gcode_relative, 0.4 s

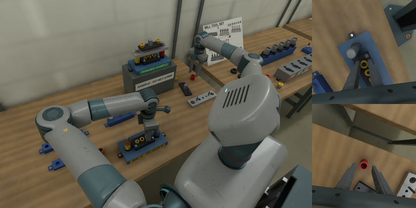R 615 -660 61, 0 0 -100, -100 0 0, 49. L 427 -60 66, 0 0 -100, -87 50 0, 24. Base. Camera 29 303 862, 48 -49 -72, -68 -73 5

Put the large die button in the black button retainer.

T1 G91 G1 X0.8 Y0.1 Z-8.7
T2 G91 G1 X-0.1 Y0.0 Z0.0 A-0.1 B-0.3 C0.0 S39.3
